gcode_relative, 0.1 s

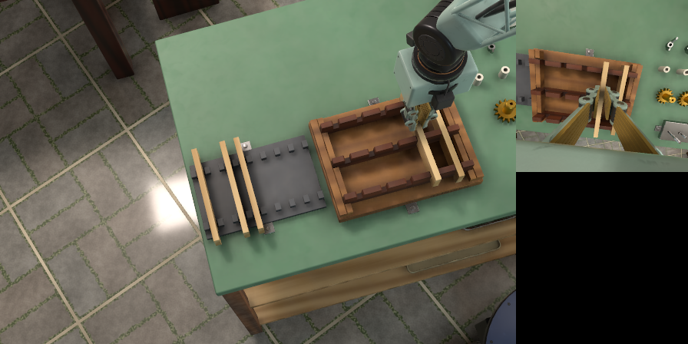R 365 -551 942, 0 0 -100, -100 0 0, 11. Camera 737 -59 2228, -2 -34 -94, -96 26 -7

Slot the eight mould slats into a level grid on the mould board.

G91 G1 X0.1 Y0.0 Z-3.4 A0.0 B0.0 C0.0 S0.2
